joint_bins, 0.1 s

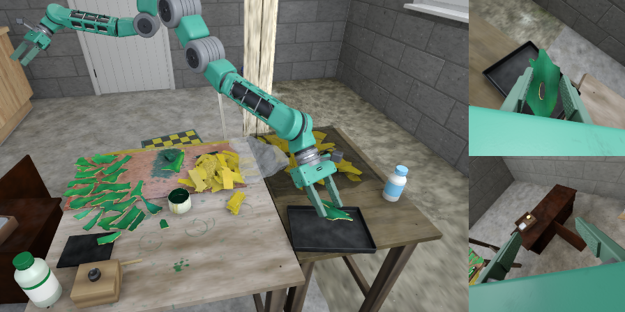R joints 39 -48 46 102 65 -76 147, 422 -384 272, 82 14 -56, 16 -99 -1, 104. L joints 93 -6 37 48 23 -41 173, -1 863 85, 9 70 -71, 99 -13 0, 50. Torso joints 512. Base. Camera 526 1094 634, -53 -62 -58, -76 65 0

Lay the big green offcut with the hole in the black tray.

128 128 128 128 128 128 128 255 129 134 126 117 130 136 121 121 128 128 128 128
